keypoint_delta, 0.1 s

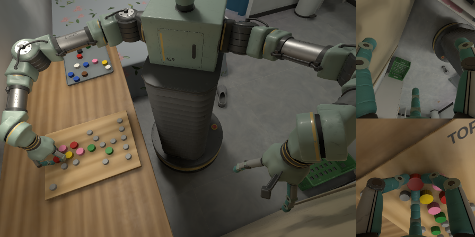R -536 760 288, 0 100 0, 64 0 77, 24, tips 0 -21 145, 17 9 145, -17 10 145. L 221 532 145, 0 100 0, -97 0 23, 142, tips 0 82 147, 71 -41 147, -71 -41 147. Base. Camera 1574, -3 85 53, 100 4 0

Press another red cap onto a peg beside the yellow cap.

R500511500496501497503500505t500535474i459475459m540476462 L500500500 B500500500
